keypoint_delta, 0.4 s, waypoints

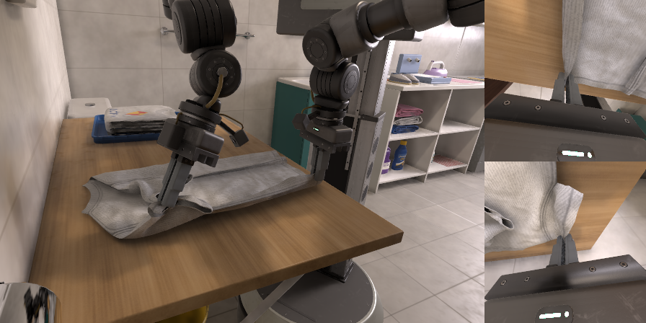R -107 246 441, -32 89 -34, 65 -6 -76, 3. L 183 278 637, -1 100 2, -43 -2 90, 5. Base. Camera 318, 2 37 93, 100 -5 0

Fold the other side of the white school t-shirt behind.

R483485537502501505492501509 L494492511499501504503501496 B500500500
